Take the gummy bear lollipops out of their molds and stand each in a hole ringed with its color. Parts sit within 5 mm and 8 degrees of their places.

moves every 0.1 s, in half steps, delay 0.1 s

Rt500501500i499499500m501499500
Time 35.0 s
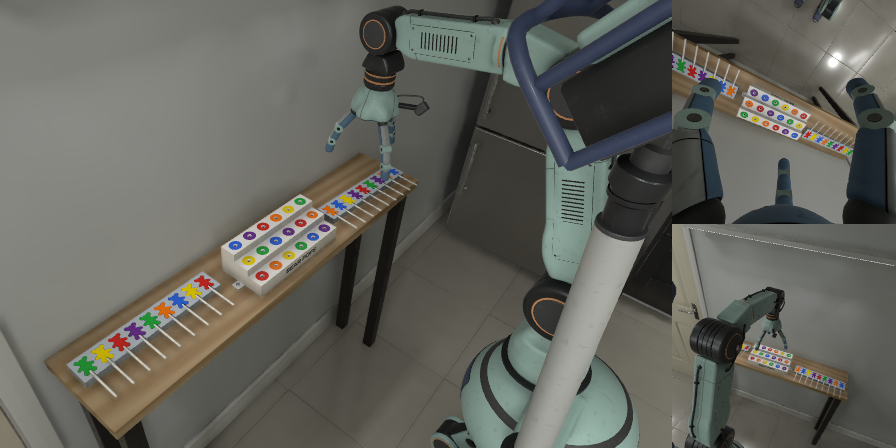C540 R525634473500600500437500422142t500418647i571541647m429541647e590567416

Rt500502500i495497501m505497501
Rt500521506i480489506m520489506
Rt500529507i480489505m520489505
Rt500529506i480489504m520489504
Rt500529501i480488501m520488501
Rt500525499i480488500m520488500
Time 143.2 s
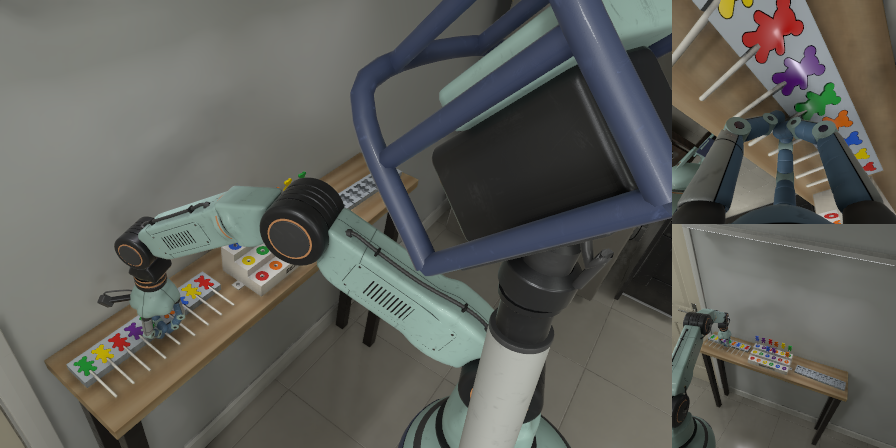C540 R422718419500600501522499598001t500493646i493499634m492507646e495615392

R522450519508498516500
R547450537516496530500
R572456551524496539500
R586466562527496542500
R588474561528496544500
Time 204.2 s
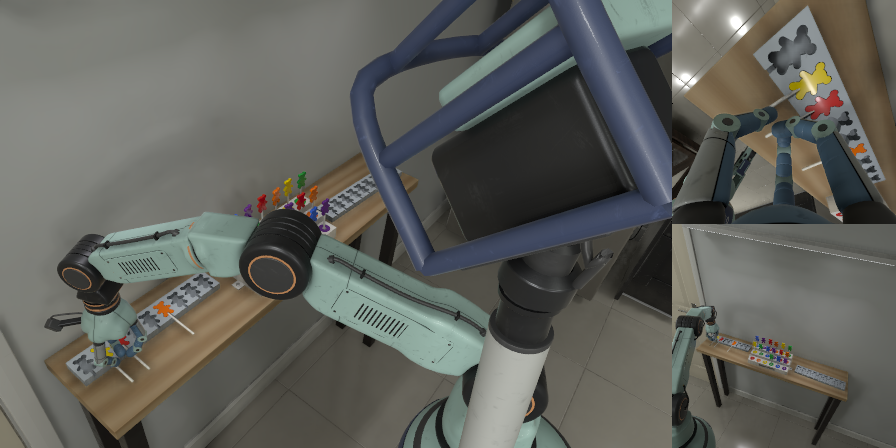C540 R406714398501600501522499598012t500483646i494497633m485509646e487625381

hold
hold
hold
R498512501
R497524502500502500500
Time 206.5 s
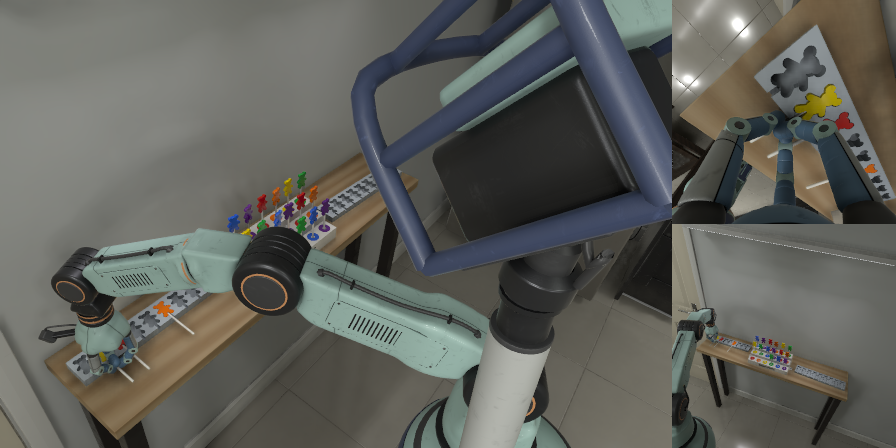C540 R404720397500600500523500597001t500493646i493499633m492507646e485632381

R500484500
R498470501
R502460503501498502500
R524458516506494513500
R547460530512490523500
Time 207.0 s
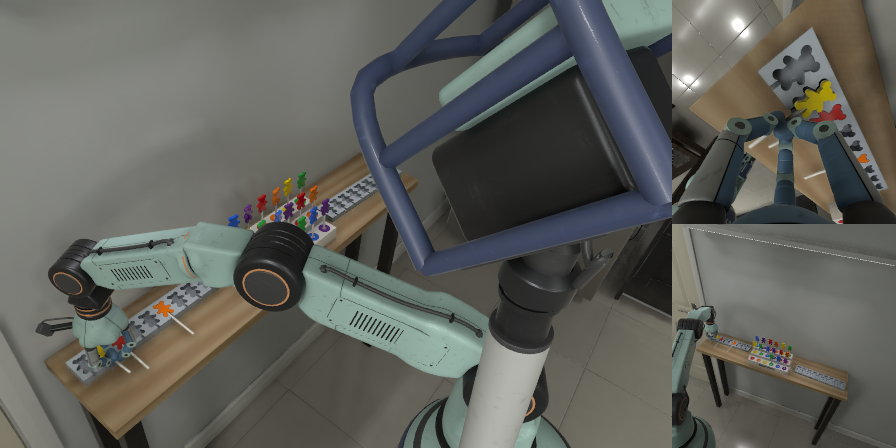C540 R404713397498600501521500598000t500494646i493499633m492507646e488622381

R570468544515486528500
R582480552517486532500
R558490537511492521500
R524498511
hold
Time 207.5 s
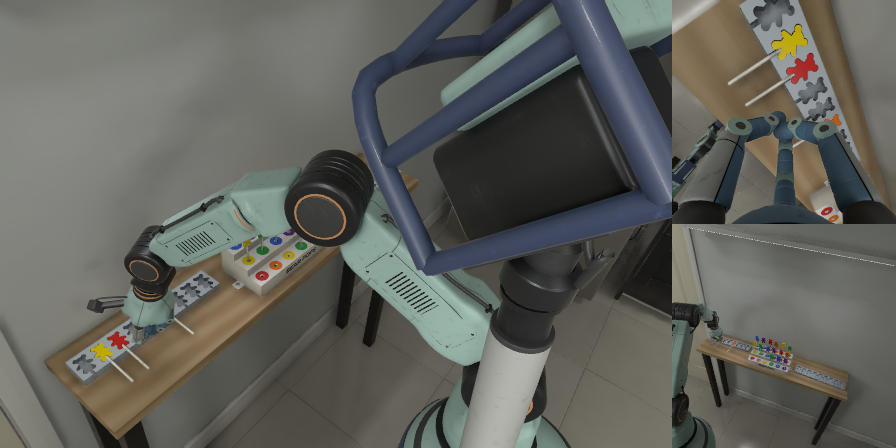C540 R419707408475596511513492599000t500494646i493499633m492507646e504597383

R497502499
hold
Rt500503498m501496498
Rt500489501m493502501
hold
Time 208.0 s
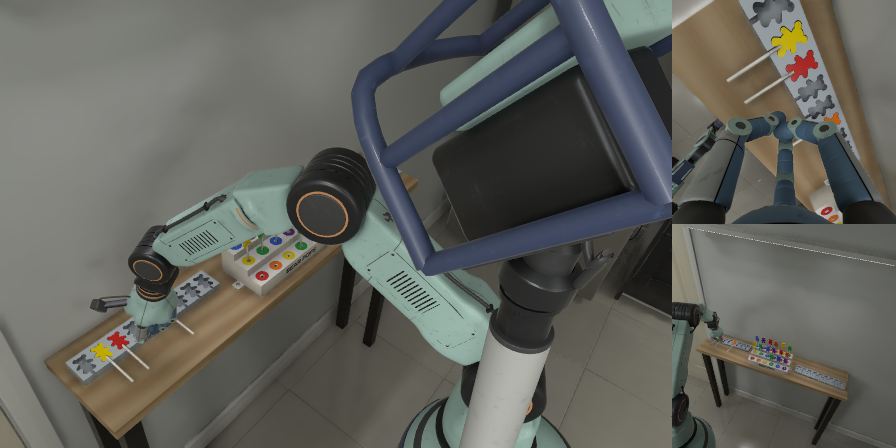C540 R419707408475596511513492599001t500493646i493499633m491507646e503597383

hold
hold
Rm499500500
hold
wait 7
R490502492499500498500
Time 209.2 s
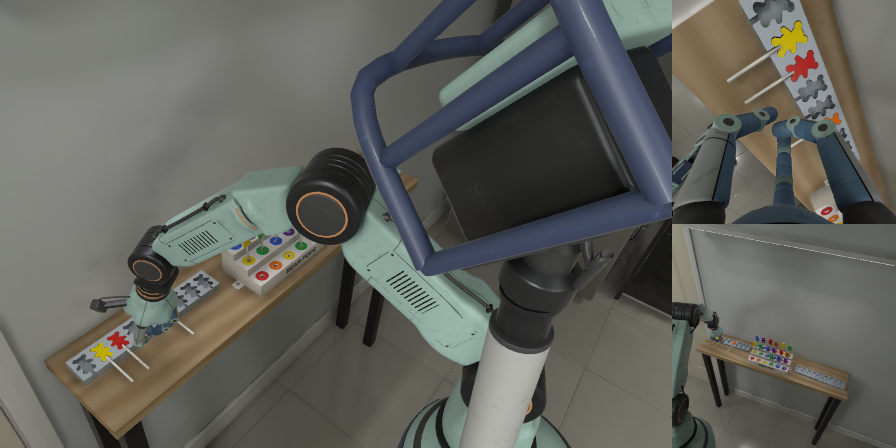C540 R419707408476596511513492599011t500483647i494497634m485509647e503598383

R478506483497502495500
R465514477494504487500
R454522472490508480500
R445524466487512475500
R446522463487512475500
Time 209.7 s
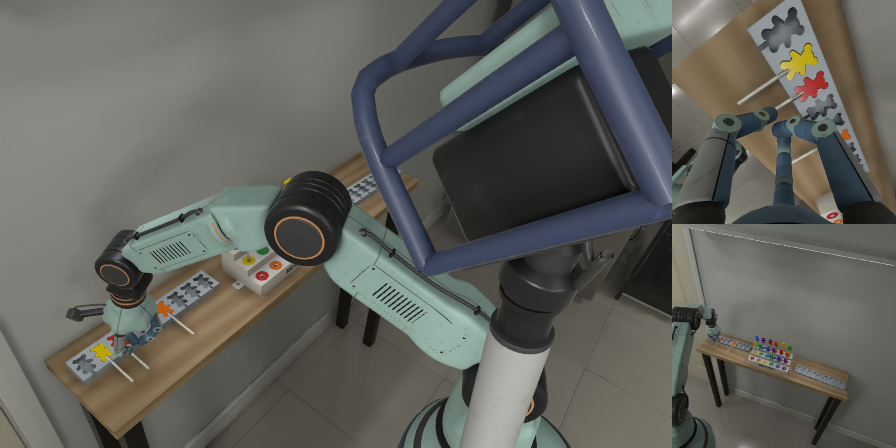C540 R409711401490599505518497598011t500483647i494497634m485509647e492613382

R461522472491508482500
R478520483494506490500
R489512493
hold
R500500500500500500500
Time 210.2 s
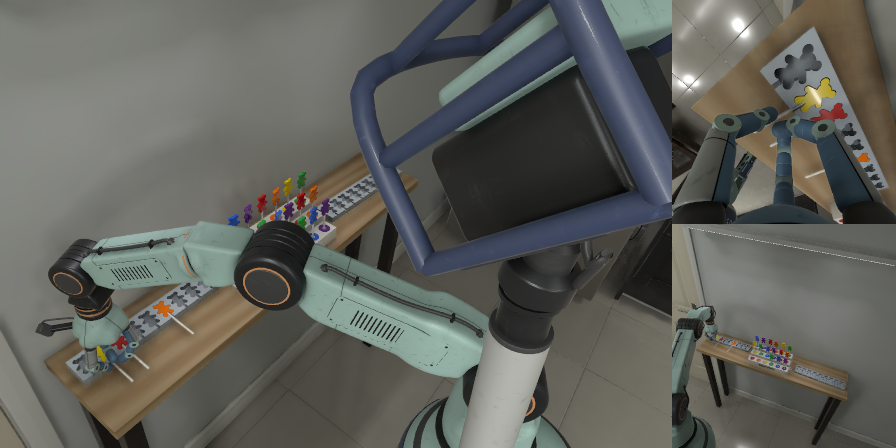C540 R404715397500600500523500597011t500483647i494497634m485509647e486628380

hold
hold
R497512502
R497524502
R497526502
R498518501
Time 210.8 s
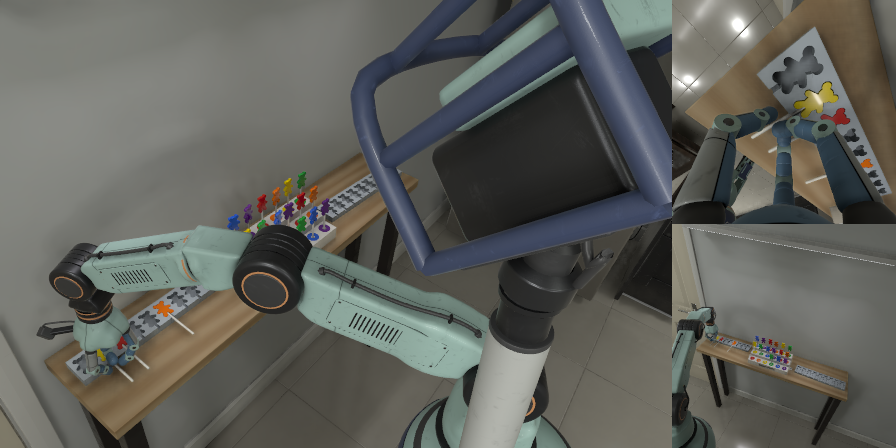C540 R403719397500600500523500597011t500483647i494497634m485509647e485632381

R500508500
hold
R500500500
hold
Rt500510499m507496500
Rt500514496m511494496
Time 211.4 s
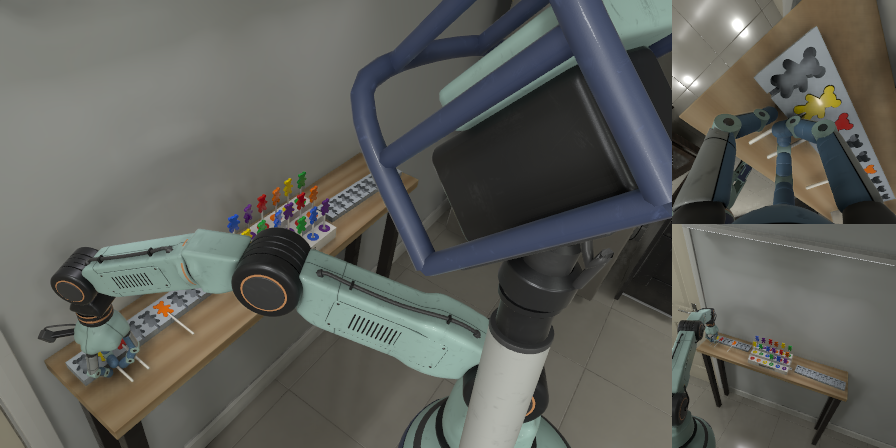C540 R403720397500600500523500597009t500485647i494497634m486508647e485632381

Rt500514496m512493495
Rm513492492
Rt500514493m513491491
Rt500517491m512491492
hold
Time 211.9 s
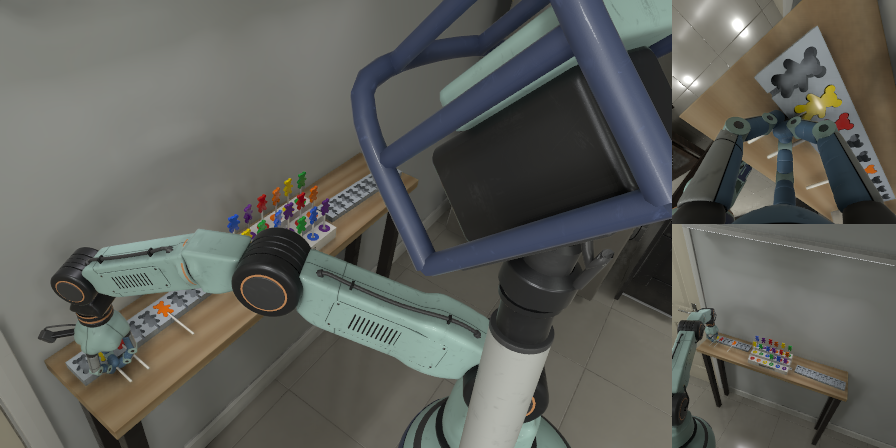C540 R403720397500600500523500597000t500493646i493499633m492507646e485632381

Rt500515492m511489492
hold
hold
R501494502
R501484502
R500468500
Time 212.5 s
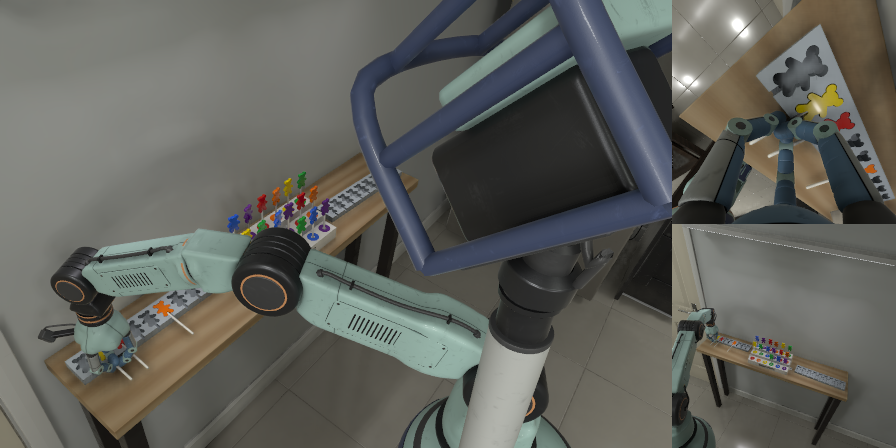C540 R403720397500600500523500597000t500494646i493500633m492508646e485632381

R504458502501500502500
R524456516506494510500
R547458530511490521500
R567464543514486529500
R587474556517486534500
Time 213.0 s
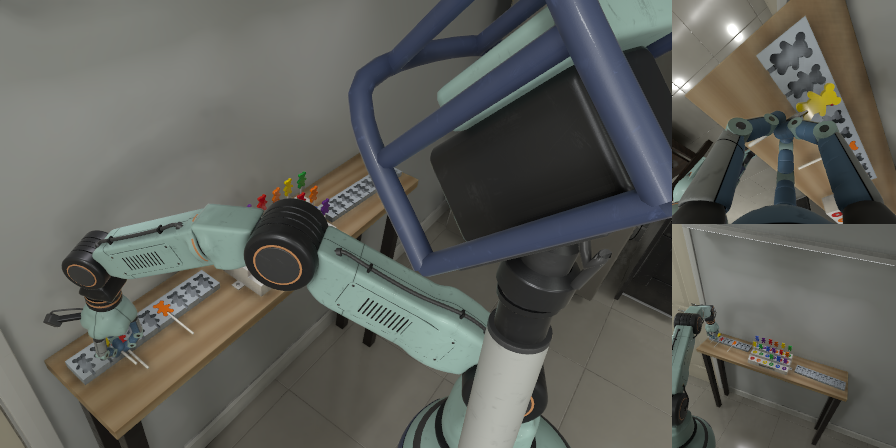C540 R409709402489599505518497598000t500494646i493500633m492508646e496607382

R600484565521486537500
R604486567521488541500
R605488569523490544500
R603488570523492544500
R600488569523494544500
